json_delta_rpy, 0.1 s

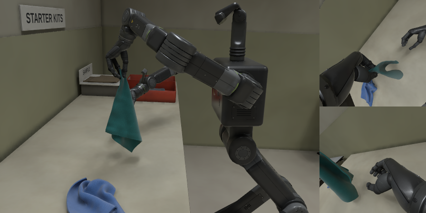R 493 -111 185, -5 87 -49, 100 5 0, 28, tips 15 25 124, 21 68 125, 4 68 125, -12 69 121, -27 71 109. L 484 88 381, -22 7 -97, -93 28 24, 0, tips 15 -39 125, 25 -51 126, 5 -52 127, -12 -47 121, -27 -49 109. Base. Camera 320 1231 602, 1 -96 -29, -100 -2 4

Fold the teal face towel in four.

{"right": {"position": {"x": -0.2, "y": 1.0, "z": -0.1}, "rotation": {"roll": 0.0, "pitch": -0.1, "yaw": -1.4}}, "left": {"position": {"x": -0.5, "y": 0.0, "z": 0.3}, "rotation": {"roll": 0.0, "pitch": 0.0, "yaw": 1.2}}}
